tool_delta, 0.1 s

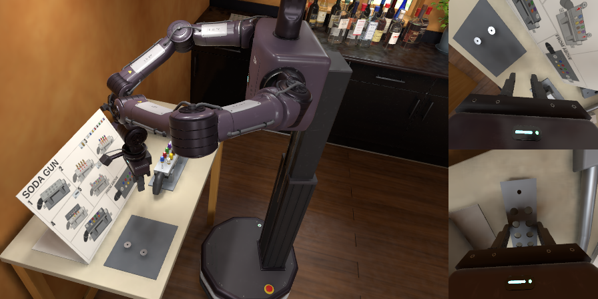R -331 910 1040, 0 100 0, 40 0 91, 56. L -206 795 720, 0 100 0, -53 0 85, 33. Base. Camera 1812, 6 66 75, 100 -9 0

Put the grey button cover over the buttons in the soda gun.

R500500458500500504490 L499500500 B500500500
